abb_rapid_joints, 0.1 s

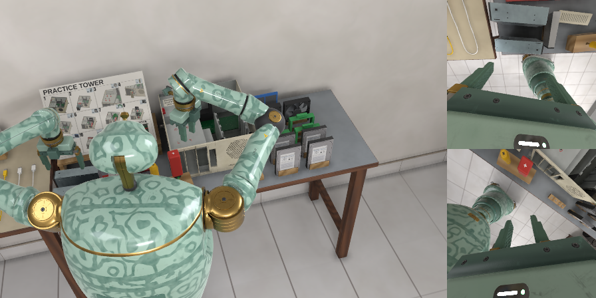R joints 106 30 -69 107 -128 141 -33, 407 -109 1187, 1 4 -100, 87 -50 -1, 38. L joints 126 73 -111 124 138 -112 86, 376 330 1080, 0 -1 -100, 0 -100 1, 110. Torso joints 345. Base. Camera -725 -312 2238, 71 6 -70, 2 -100 -6
T_ROB_R: MoveAbsJ [106.4,30.3,-69.5,107.2,-128.0,140.5,-33.1], vmax, fine, tool0;
T_ROB_R: g_MoveTo 37.7;
T_ROB_L: MoveAbsJ [126.3,72.9,-110.9,124.2,137.8,-111.5,86.1], vmax, fine, tool0;
T_ROB_L: g_MoveTo 110.0;
Set_torso [345.2];
Set_base [0.0,0.0,0.0];

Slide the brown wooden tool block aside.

T_ROB_R: MoveAbsJ [105.5,29.3,-71.0,103.1,-131.0,140.9,-28.0], vmax, fine, tool0;
T_ROB_L: MoveAbsJ [126.1,72.8,-111.0,124.2,137.4,-111.4,86.2], vmax, fine, tool0;
Set_torso [347.1];
